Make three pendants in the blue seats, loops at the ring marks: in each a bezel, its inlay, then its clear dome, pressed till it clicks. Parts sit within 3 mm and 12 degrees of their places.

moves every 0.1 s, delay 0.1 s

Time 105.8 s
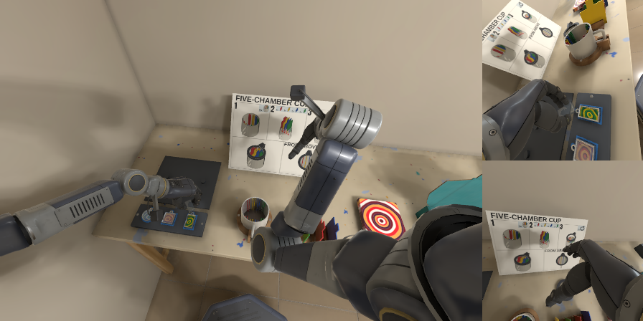C551 R541601350469593520559502581096t515488623i521606624m504606625r487607622l472604602e519618284 L456660333500600500410500455018t515471624i524438625m507437625r490458558l478459553e387581267

L502503481500535500500e510507510
L501505484500531500500e511502514
L500505489500521500500
L500504493500511500500
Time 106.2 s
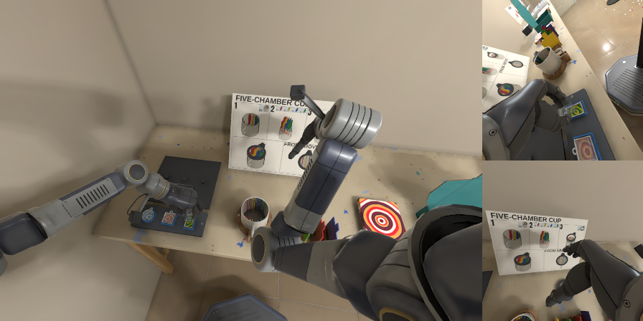C551 R541601350469593520559502581096t515488623i521606624m504606625r487607622l472604602e519618284 L456662324500600500400500509018t515471624i524438625m507437625r490458558l478459553e391585270

hold
hold
hold
hold
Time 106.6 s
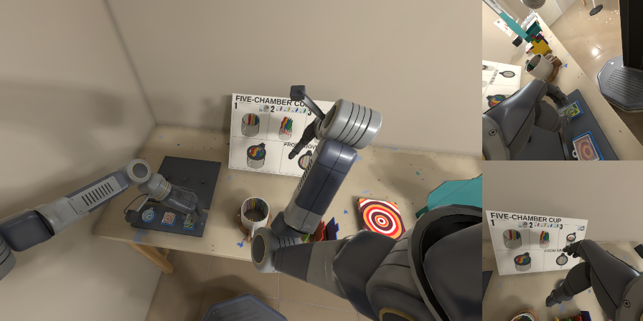C551 R541601350469593520559502581096t515488623i521606624m504606625r487607622l472604602e519618284 L456663323500600500401500515018t515471624i524438625m507437625r490458558l478459553e392586270

L501500499
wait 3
L500503499
L501506498500499501500
L501505498
L501503499
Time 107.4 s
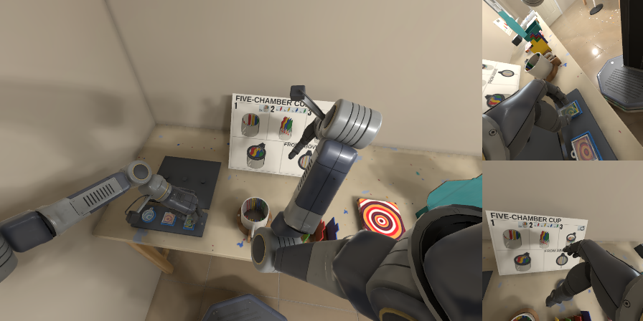C551 R541601350469593520559502581096t515488623i521606624m504606625r487607622l472604602e519618284 L457665323500600500401500514018t515471624i524438625m507437625r490458558l478459553e392587270

hold
hold
L500500499
hold
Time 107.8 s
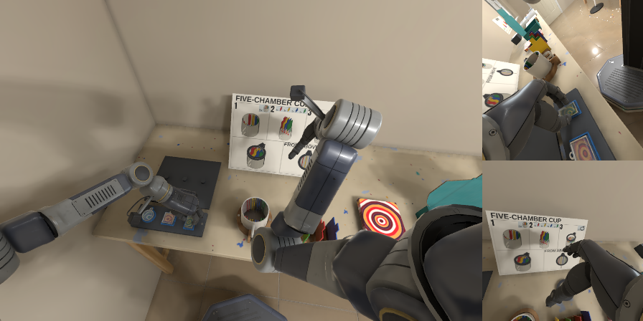C551 R541601350469593520559502581096t515488623i521606624m504606625r487607622l472604602e519618284 L457666323500600500401500514018t515471624i524438625m507437625r490458558l478459553e392587270

hold
hold
Lt500496499i499502499m500502499
Lt500499500i500501500m500501500
Lt500502500i500498500m500498500
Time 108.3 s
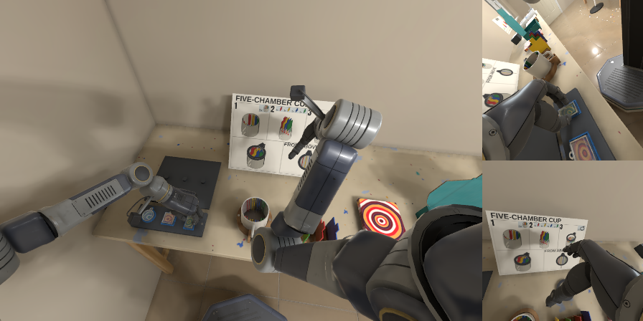C551 R541601350469593520559502581096t515488623i521606624m504606625r487607622l472604602e519618284 L457666323499600500401499514019t515471624i524437625m507437625r490458558l478459553e392587270

Lt500503500i500497500m500497500
Lt500504500i500496500m500496500
Lt500502500i500495500m500496500r500500501l500500501
Li500497500r500502503
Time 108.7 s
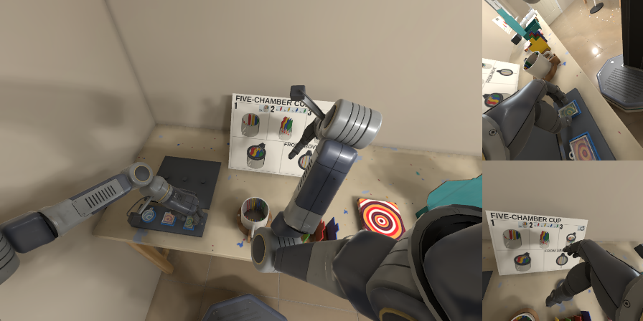C551 R541601350469593520559502581096t515488623i521606624m504606625r487607622l472604602e519618284 L457666323499600500401499514027t515475624i524433625m507433625r490458558l478459553e392587270

Lr500501506l501503503
Ll501502504
Lm499500500r500500504
L500495499
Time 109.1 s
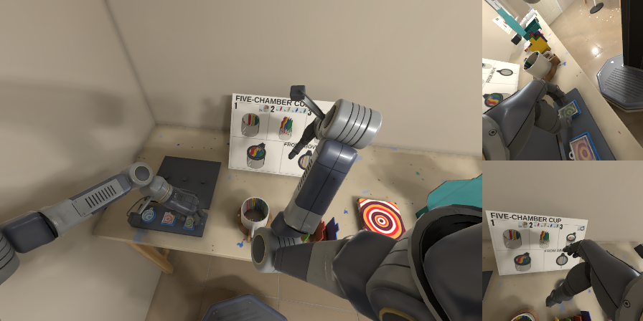C551 R541601350469593520559502581096t515488623i521606624m504606625r487607622l472604602e519618284 L457666323499600500401499514028t515475624i524432625m507432625r490460564l479461557e392587270

L500487499r500500502l500500502
L501479499
L501472499e493485502
L499472500501500500500l501500501e492484500
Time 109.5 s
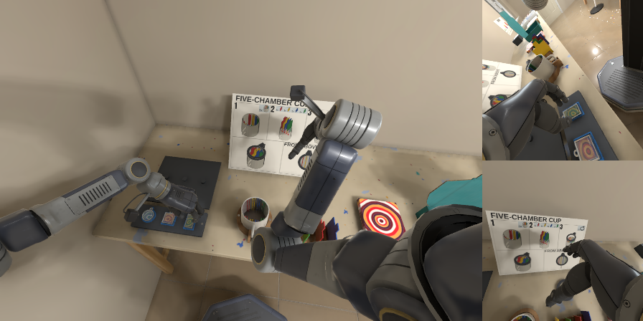C551 R541601350469593520559502581096t515488623i521606624m504606625r487607622l472604602e519618284 L457657323499600500401499514028t515475624i524432625m506431625r490460566l478461559e390583270

L495477500502500500500e492487497
L487484500507500500500e488492487
L474493500514500501500e482497473
L466499500518500501500e480501463
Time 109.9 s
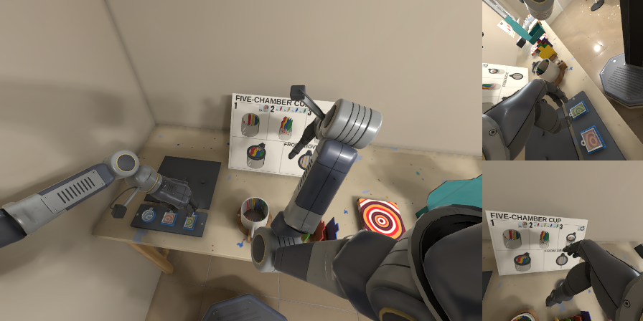C551 R541601350469593520559503581096t515488623i521606624m504606625r487607622l472604602e519618284 L450650324499599512401497514028t515475624i524432625m506431625r490460566l479461559e384579264

L463500500519500502500
L470500501516500502500
L482500501510500501500
L493500500
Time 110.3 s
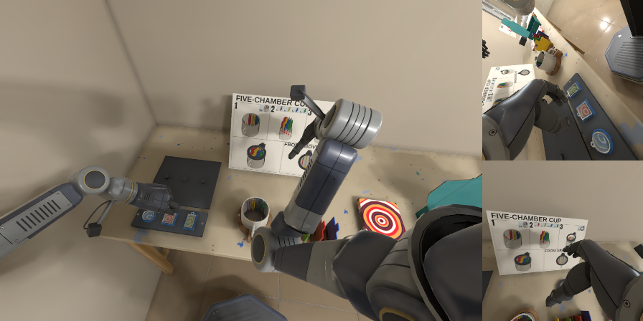C551 R541601350469593520559502581096t515488623i521606624m504606625r487607622l472604602e520618285 L438650326497594533401492512028t515475624i524432625m506431625r490460566l479461559e379580252

L499500500501500500500
hold
hold
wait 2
Lt504498500i500495501m500499500
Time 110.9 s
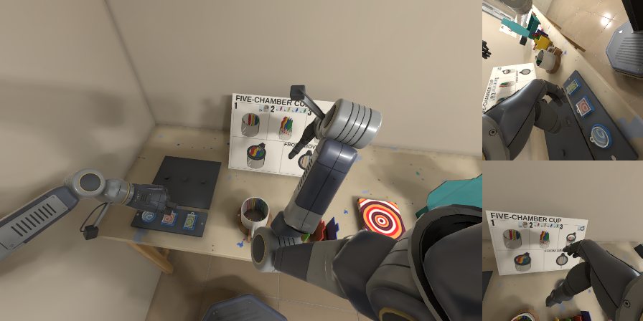C551 R541601350469593520559502581096t515488623i521606624m504606625r487607622l472604602e519618285 L437651326497594535401492512028t515475624i524432625m506431625r490460566l479461559e379581249

Lt527487498i501477500m501488503r500501505l500500502
Lt547467486i503450491m500466503r499491535l500501513
Lt547449469i502441479m499435491r495449554l492479540
Lt522440457i501453476m498434479r493405532l483437538
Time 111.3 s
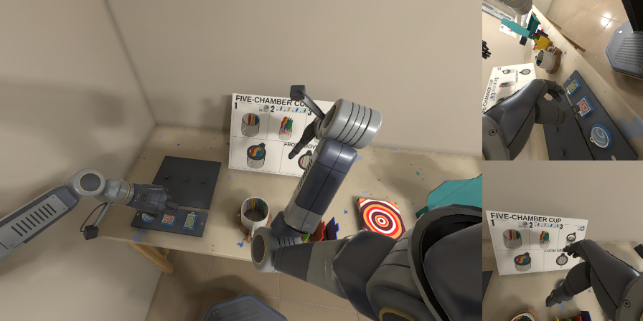C551 R541601350469593520559502581096t515488623i521606624m504606625r487607622l472604602e519618284 L437651326497594535401492512038t552456619i526396623m507408630r489459588l479463568e378581249

Lt495449460i500474481m498457479r494405497l481422515
Lt486470477i500488489m499482486r497443477l485440489
Lt492490492i499499499m499496497l495476486
Lt497506506i493521517m499521513r500502501
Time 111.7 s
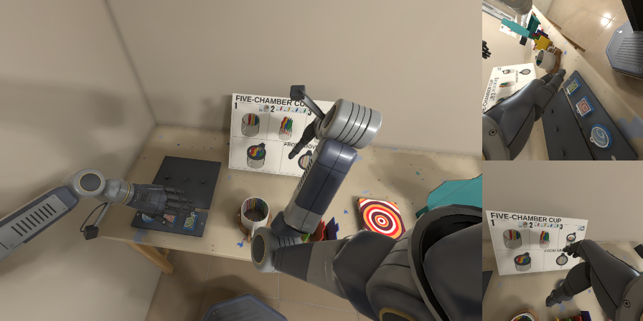C551 R541601350469593520559502581096t515488623i521606624m504606625r487607622l472604602e519618285 L437651326497594535401492512027t559397574i526359600m504352607r483357600l459383591e378581249

Lt495521513i490554529m499569516r502548521l502516509
Lt484535513i493581522m501597483r506591503l511558509
Lt472544503i497571508m503577454r507591464l518575480
Lt471537495i501541498m502536456r505554451l515557463
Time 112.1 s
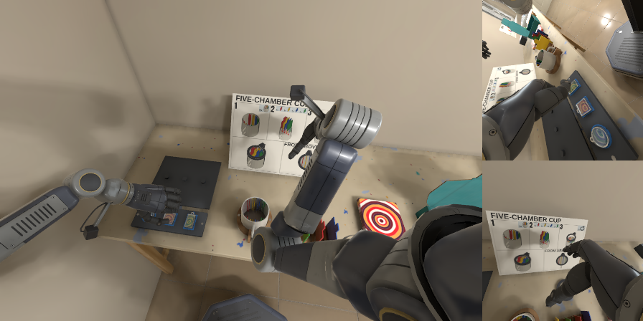C551 R541601350469593520559502581096t515488623i521606624m504606625r487607622l472604602e519618284 L437651326497594535401492512000t543429588i516435628m505449599r488446604l468440599e379581249

Lt479525493i500512498l510522465
Lt490512497i500502500m500502493
Lt495503497i500503499m500500495r500501494l501501494
L501499499500499500500t498502498i500503499r500500495l500500495
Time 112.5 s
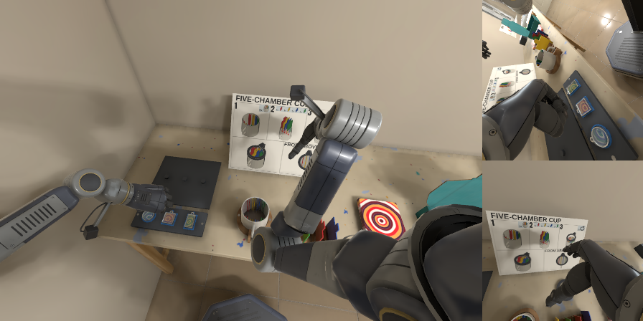C551 R541601350469593520559502581096t515488623i521606624m504606625r487607622l472604602e519618284 L437651326497594535401492512000t523454582i517449625m506457576r490460570l477462563e379581249

L502499498500496499500i500503499
L505500498501490496500r500499498
L508500497501481493500e498506483
L511499496502472490500e498507477
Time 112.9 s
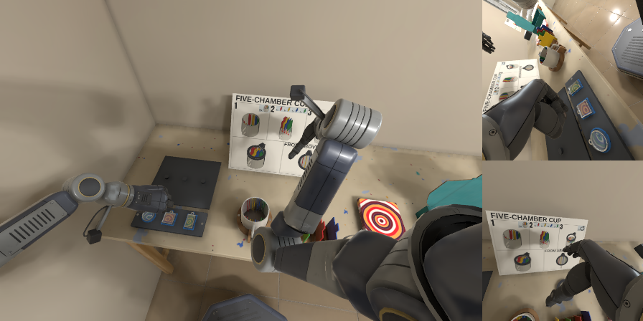C551 R541601350469593520559502581096t515488623i521606624m504606625r487607622l472604602e519618284 L438651325497594535400496501000t521456581i517451625m506456574r490460566l477462560e378582246

L513500496502466488500e498508474
L514500495502466486500e501510476
L514499495502469487500e508522473
L514499496502471488500e524547462
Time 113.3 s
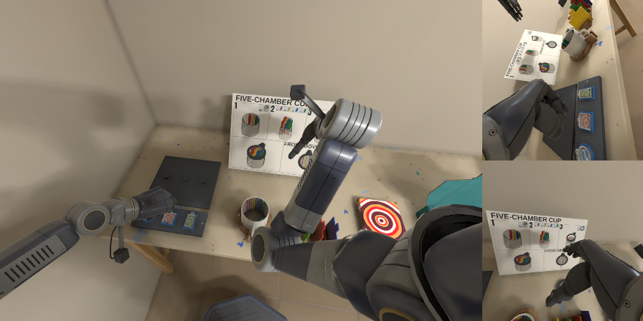C551 R541601350469593520559502581096t515488623i521606624m504606625r487607622l472604602e519618285 L444651324497593536415517450000t521456581i517452625m506456574r490460566l477462560e379589233

L513500496502471488500e542561455
L512500496501470488500e553558457
L512501496501469488500e559549463
L513504497501467488500e562540469
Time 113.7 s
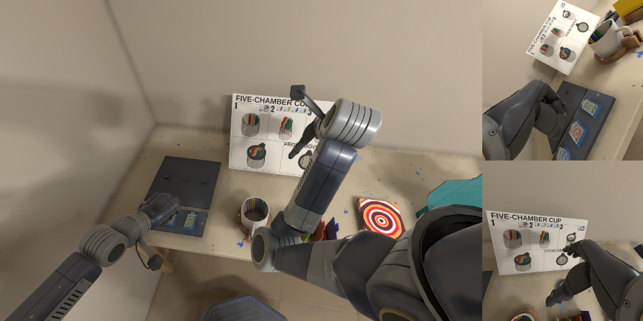C551 R541601351469593520559502581096t515488623i521606624m504606625r487607622l472604602e519618285 L450651322499593537450531419000t521456581i517452625m506456574r490460566l477462560e400613214

L512508497501468488500e556529477
L511514498501472489500e538517488
L509520498501477491500e516507499
L506519498501484494500e502502505
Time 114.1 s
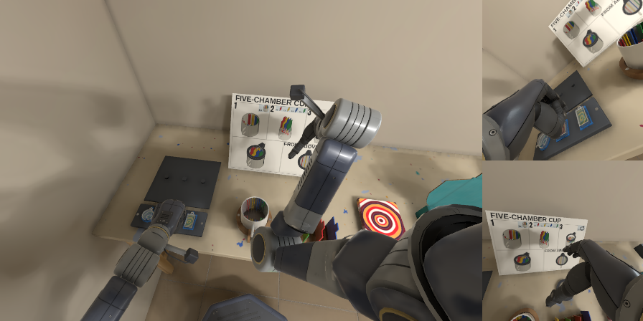C551 R541601351469593520559502581096t515488623i521606624m504606625r487607622l472604602e519618285 L454657322499593538493537408000t521456581i517452625m506456574r490460566l477462560e416621208

L503517498501491496500e498501505
L501514499501496498500e498501504
L500511499500498500500e497500504
L500509499e497499504
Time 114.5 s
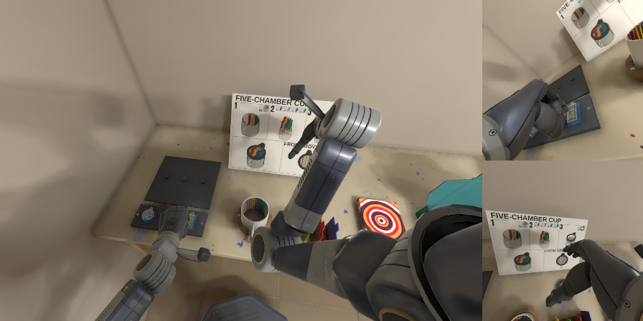C551 R541601351469593520559502581096t515488623i521606624m504606625r487607622l472604602e519618285 L455663321499592538503538408000t521456581i517452625m506456574r490460566l477462560e416621210

L500509500e498500504
L500511500e498500504
L499515500e498501504
L499519501e499501505
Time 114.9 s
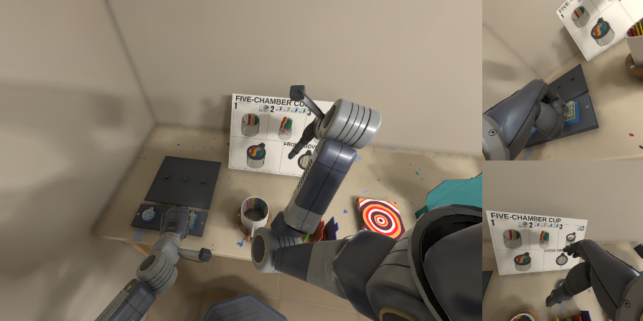C551 R541601351469593520559502581096t515488623i521606624m504606625r487607622l472604602e519618286 L455664323499592540503540408000t521456581i517451625m506456574r490460566l477462560e414621212

L499521502e499502505
hold
Li500501500
Li500501500
